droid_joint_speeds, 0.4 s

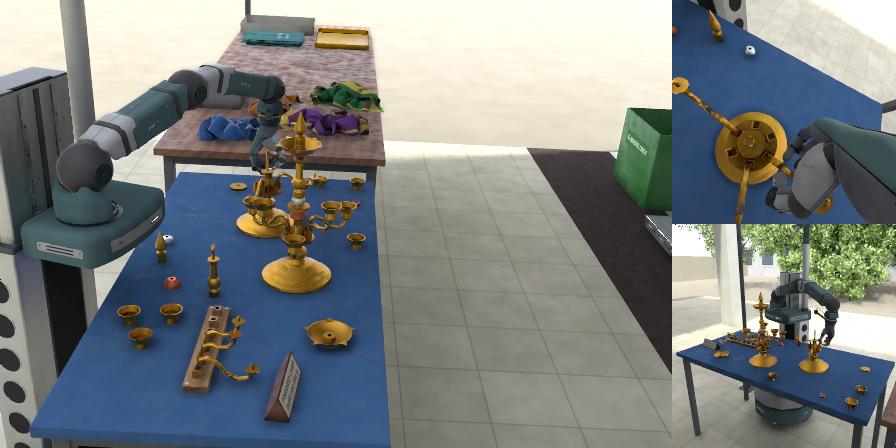R joints -77 66 41 79 -103, 242 619 150, 58 -8 -81, -81 -6 -58, 10, tips 17 29 106, 18 64 108, 6 44 68. Torso joints 582. Base. Camera 1007 -1254 931, -26 87 -42, 95 31 4

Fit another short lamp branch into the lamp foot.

[0.00, 0.00, 0.00, 0.00, 0.00, 0.92, 0.000, 0.003, 0.000, 0.000, 0.000, 0.000, 0.000, 0.003, 0.007, 0.000, 0.000, 0.000, 0.000]
